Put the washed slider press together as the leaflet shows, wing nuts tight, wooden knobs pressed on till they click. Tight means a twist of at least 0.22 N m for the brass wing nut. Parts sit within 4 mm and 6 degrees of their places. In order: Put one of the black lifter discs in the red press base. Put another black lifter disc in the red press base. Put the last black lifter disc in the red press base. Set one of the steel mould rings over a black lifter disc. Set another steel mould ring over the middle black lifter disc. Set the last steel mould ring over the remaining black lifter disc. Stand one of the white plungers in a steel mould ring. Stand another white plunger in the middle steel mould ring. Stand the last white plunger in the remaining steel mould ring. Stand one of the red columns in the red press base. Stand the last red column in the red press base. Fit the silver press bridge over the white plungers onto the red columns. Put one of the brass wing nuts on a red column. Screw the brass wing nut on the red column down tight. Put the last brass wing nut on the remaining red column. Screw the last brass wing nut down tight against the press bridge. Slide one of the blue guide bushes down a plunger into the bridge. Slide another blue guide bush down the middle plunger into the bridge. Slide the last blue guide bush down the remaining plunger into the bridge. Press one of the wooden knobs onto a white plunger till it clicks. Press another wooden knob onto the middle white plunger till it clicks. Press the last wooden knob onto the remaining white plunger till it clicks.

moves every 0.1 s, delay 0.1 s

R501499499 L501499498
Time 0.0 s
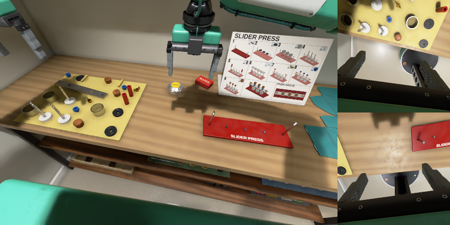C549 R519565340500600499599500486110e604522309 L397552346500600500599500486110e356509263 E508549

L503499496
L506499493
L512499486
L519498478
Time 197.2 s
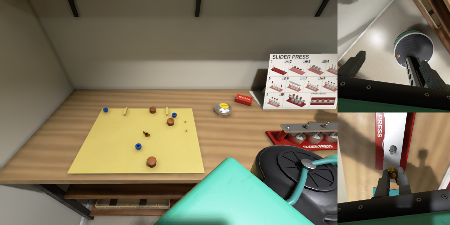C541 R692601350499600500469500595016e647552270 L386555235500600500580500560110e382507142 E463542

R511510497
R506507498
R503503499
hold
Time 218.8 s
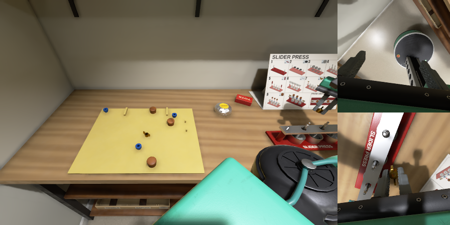C541 R660598357499600500443500582017e647551267 L386555235500600500580500560110e382507142 E463542

R550499488e500500502
R546501489e500501504
R542504490e500502506
R535508492e500502507
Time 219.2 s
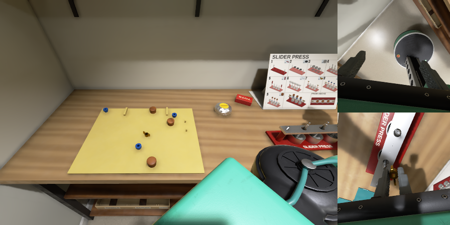C541 R682598352499600500444499583017e647551267 L386555235500600500580500560110e382507142 E463542

R527511494e500505506
R518512496
R511510497
R506506498
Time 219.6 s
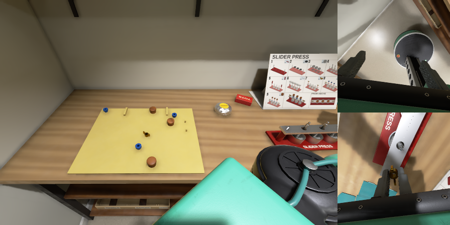C541 R694603349499600500444499583017e647553270 L386555235500600500580500560110e382507142 E463542

R502503499
hold
hold
hold
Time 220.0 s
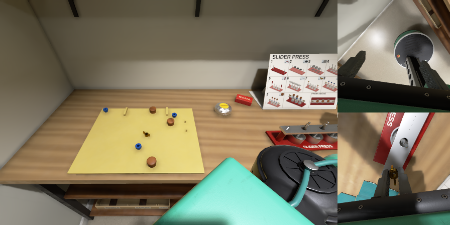C541 R696605349500600500444500583017e647554271 L386555235500600500580500560110e382507142 E463542

R500499499
hold
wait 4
R498498499
hold
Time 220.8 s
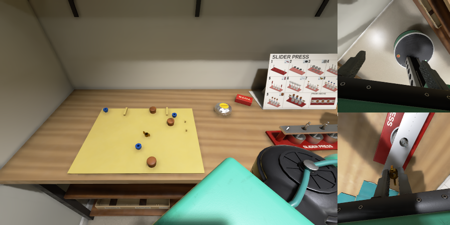C541 R696605349500600500444500583017e647554271 L386555235500600500580500560110e382507142 E463542

hold
hold
R505500499
R509501499
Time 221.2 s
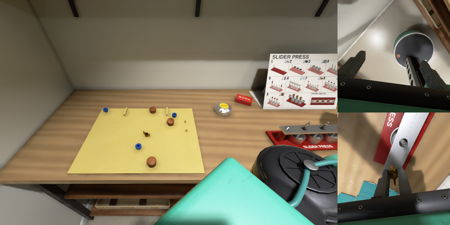C541 R696605349500600500444500583017e647554271 L386555235500600500580500560110e382507142 E463542

R509503500
R506504500500500499500
R503504499
R501504499
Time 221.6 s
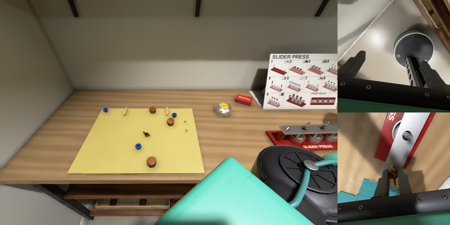C541 R700607349500600500444500583017e647555273 L386555235500600500580500560110e382507142 E463542

R500504499
R499505499
R499506499
R500506499
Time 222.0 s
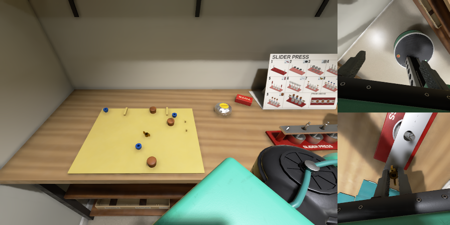C541 R700610349500600500444500583017e648555273 L386555235500600500580500560110e382507142 E463542

R500502499
hold
hold
R500498500500523500500e499502499
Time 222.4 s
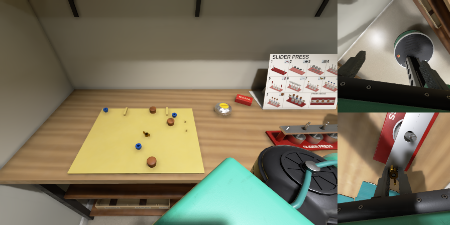C541 R700611349500600500444500583017e648556273 L386555235500600500580500560110e382507142 E463542

R500498500500546500500
R500498500500554500500
R500499500501555500500e500498500
R500499500501555500500
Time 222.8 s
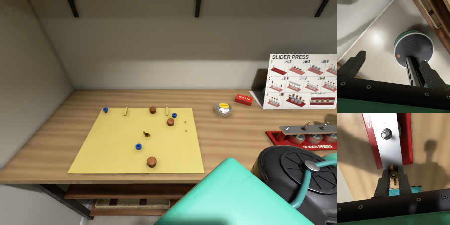C541 R700611349500600500505500600017e648556273 L386555235500600500580500560110e382507142 E463542

R500499500500551500527e500501501
R500499500500531500500
R500499500501511500500
hold
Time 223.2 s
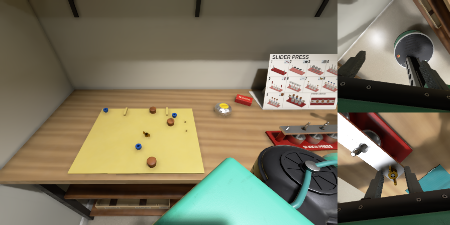C541 R700611349500600500560500580044e647556273 L386555235500600500580500560110e382507142 E463542

R499497498
R496492495
R495488492
R501491487500498500500
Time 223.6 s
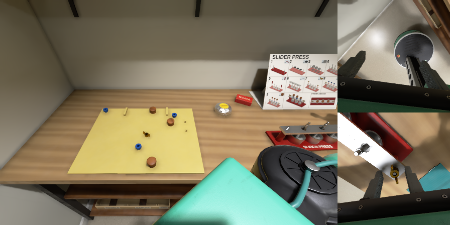C541 R699609348500600500560500580044e647555272 L386555235500600500580500560110e382507142 E463542

R507496484500496500500
R507499483500496500500
R501499483500496500500
R494499486500495500500
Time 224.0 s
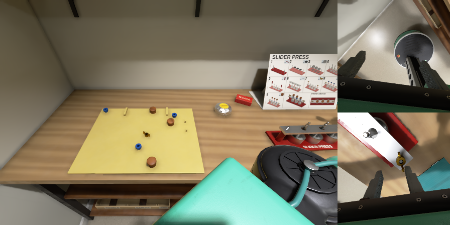C541 R701608342500600500556500583044e647554267 L386555235500600500580500560110e382507142 E463542

R488499488500495500500
R483499494499496500500
R481498500499496500500e499501492
R483499507500495500500e500504498
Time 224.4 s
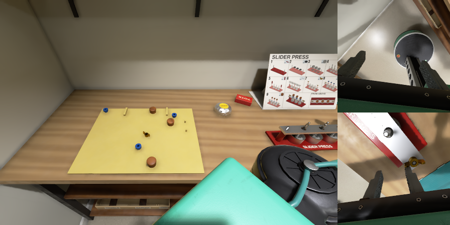C541 R696608339501600500550500587044e647553261 L386555235500600500580500560110e382507142 E463542

R486499512500495501500
R490499516500495501500
R497499516500496500500
R505499514501496500500
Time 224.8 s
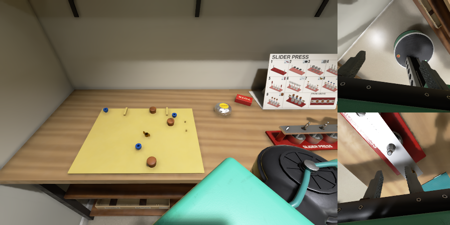C541 R692608344500600499544501590043e647554263 L386555235500600500580500560110e382507142 E463542

R511499511501495500500
R516499506501495500500
R520500500500496500500
R520500493500496499500
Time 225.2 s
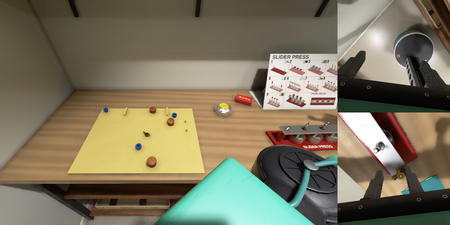C541 R697608347499600500538500593043e648554269 L386555235500600500580500560110e382507142 E463542

R518499488500496499500
R512499484500496499500e500504492
R505499483500495500500
R497499484501495500500
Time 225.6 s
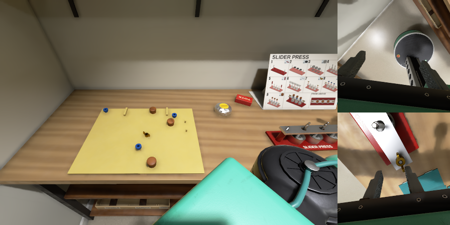C541 R703609342500600500532500595044e647555270 L386555235500600500580500560110e382507142 E463542

R491499485500496500500
R486498489500496500500
R482498496500496500500
R481499503500496500500
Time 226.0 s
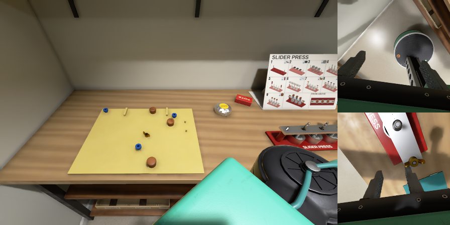C541 R699609338500600500525500597044e647555262 L386555235500600500580500560110e382507142 E463542

R482499508500495500500
R487499512500495500500
R493499514500495501500
R501499515500496501500
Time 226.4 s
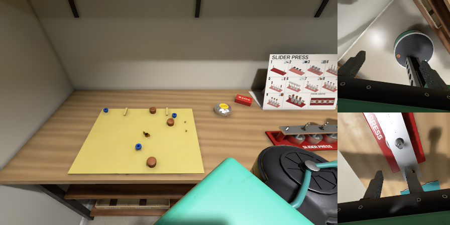C541 R693609342501600500519500598044e647555261 L386555235500600500580500560110e382507142 E463542

R507499514500495500500
R513499511500495500500e500504517
R518500506500496500500
R521500499500496499500
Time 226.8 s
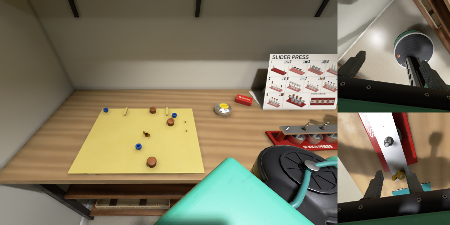C541 R697608347500600500512500599044e648555268 L386555235500600500580500560110e382507142 E463542

R520499492500496499500
R515499488501496500500
R509499485501495500500
R502499484500495499500
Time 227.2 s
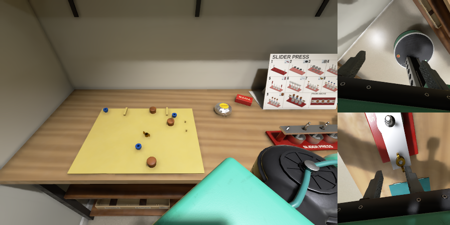C541 R704609343499600500505500600044e647555271 L386555235500600500580500560110e382507142 E463542

R496499484500496499500
R489498486500496500500
R483498490500496500500e499501481
R481499497500496500500e499504486
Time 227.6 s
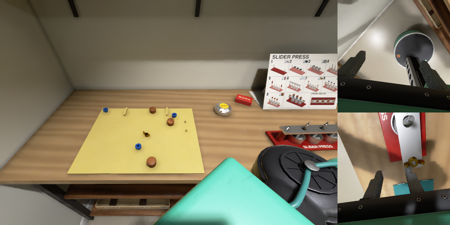C541 R702609338500600500498500600044e647555265 L386555235500600500580500560110e382507142 E463542

R481499503500496500500
R485499509500495500500
R490499512500495500500
R497499515500495500500
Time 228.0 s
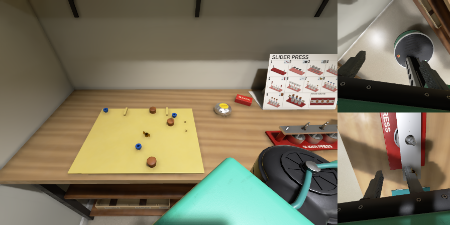C541 R695609340501600500492500600044e647555261 L386555235500600500580500560110e382507142 E463542

R503499516500495501500
R510499514500496501500
R516499511500496500500
R519500505501496499500
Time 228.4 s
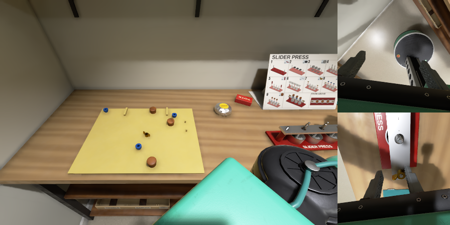C541 R698609346500600499485500599044e648555268 L386555235500600500580500560110e382507142 E463542

R521500499501496499500
R518499492500496500500
R513499488500495500500
R506499485500495499500
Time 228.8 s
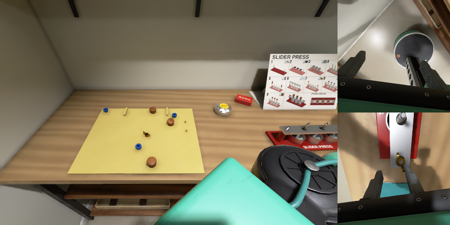C541 R706609345499600500478500598044e647555274 L386555235500600500580500560110e382507142 E463542

R499499483500496499500e501503484
R492498483500496500500
R486498486500496500500
R483498492500496500500
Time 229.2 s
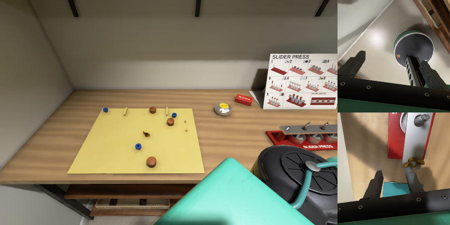C541 R705609339500600500472500596045e647556268 L386555235500600500580500560110e382507142 E463542

R481499497500496500500
R482499504500495500500
R487499510500495500500
R493499514500495501500
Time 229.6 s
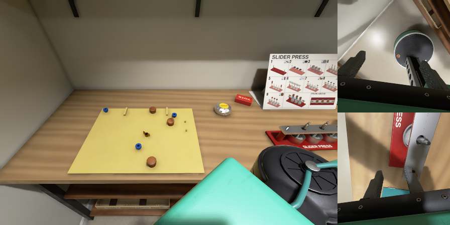C541 R698609339501600500466500594044e647555262 L386555235500600500580500560110e382507142 E463542

R499499516500495501500
R506499517500496500500e501503521
R510499515500496500500e501504523
R508500509
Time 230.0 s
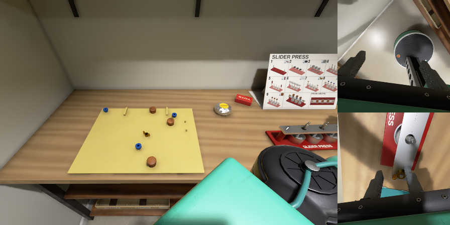C541 R699609346500600500460500591044e648555268 L386555235500600500580500560110e382507142 E463542

hold
R501499499
hold
hold
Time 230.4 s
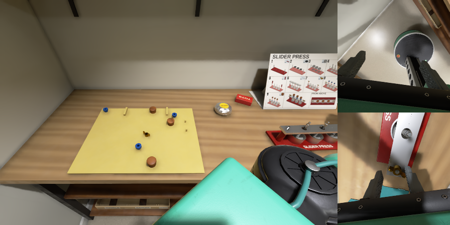C541 R700609347500600500458500591044e647556272 L386554235500600500580500560110e382507142 E463542

hold
R498502502
R497505505
R498505505
R499504501
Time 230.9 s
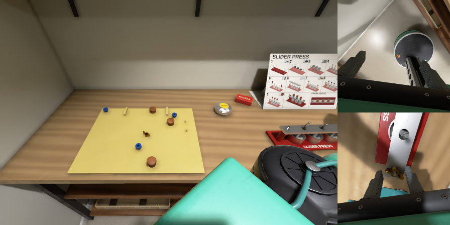C541 R700611349500600500458500591044e647556273 L386554235500600500580500560110e382507142 E463542

R499502499
hold
hold
R499499499500500500464
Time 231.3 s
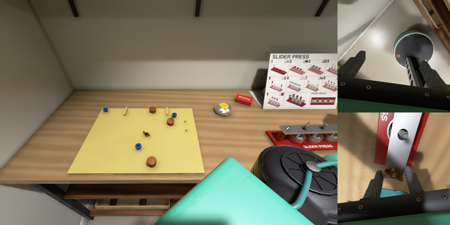C541 R700612349500600500458500591044e648557273 L386554235500600500580500560110e382507142 E463542

hold
hold
hold
R500498499500510500500
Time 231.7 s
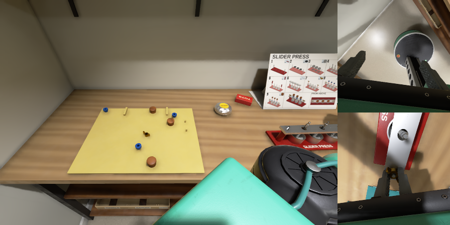C541 R700612349500600500458500591017e647557273 L386554235500600500580500560110e382507142 E463542

R500498499500528500500
R500498499501540500500e500502498
R500498499501544500500
R500498499500544500500
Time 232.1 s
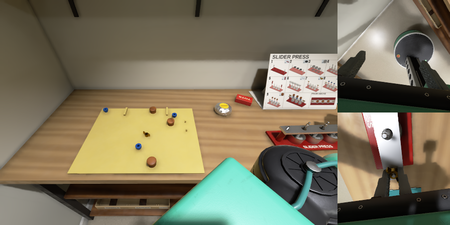C541 R700612349500600500501500600016e648557273 L386555235500600500580500560110e382507142 E463542

R500498499500544500500
R499498499500535500500e500500500
R499498499500518500500
hold
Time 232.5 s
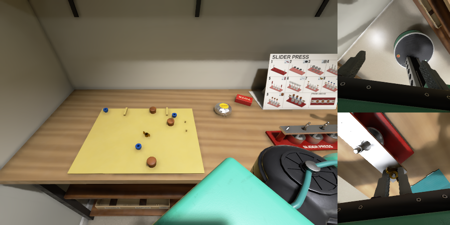C541 R700612349500600499553500585017e647556273 L386555235500600500580500560110e382507142 E463542

hold
hold
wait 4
R500498499501509500500
R500498499501516500500
